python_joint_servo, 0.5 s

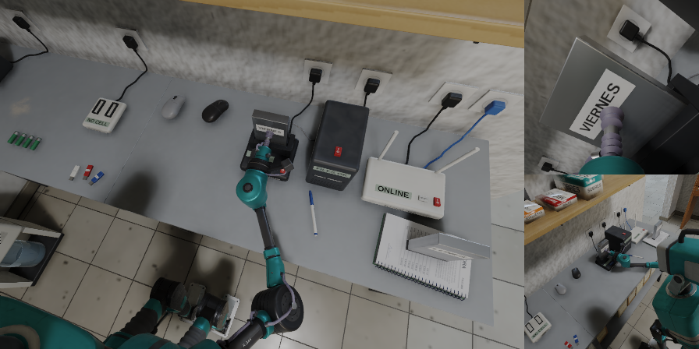R joints 59 32 -46 81 -55 -31 -35, 647 -190 125, 100 2 2, 3 -70 -71, 0. Torso joints 380. Camera 300 -317 725, 34 17 -93, 29 -95 -7
arm.servo_j([1.035, 0.550, -0.804, 1.416, -0.966, -0.547, -0.608])
arm.gripper.move(0.000)
torso.move(0.380)

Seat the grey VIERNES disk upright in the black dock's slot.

arm.servo_j([1.025, 0.540, -0.794, 1.390, -1.015, -0.531, -0.568])
